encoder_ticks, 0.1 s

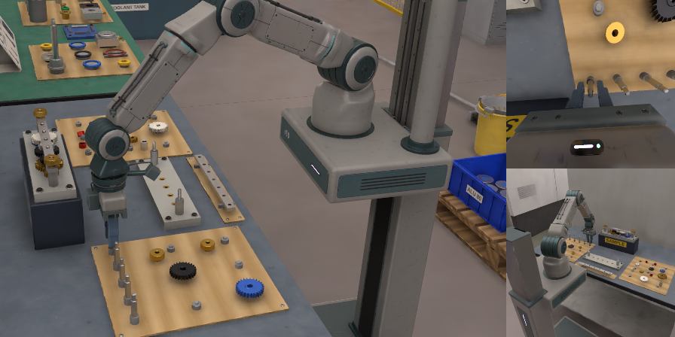R joints -20 58 -1 78 2 44 14, 641 196 42, 0 0 -100, -6 100 0, 24. Torso joints 580. Base. Camera 768 1485 870, -28 -84 -46, -96 29 5
1826,2712,2031,2934,2066,2545,2212,24,580,0,0,2048

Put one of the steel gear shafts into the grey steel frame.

1826,2712,2031,2934,2066,2545,2212,0,580,0,0,2048
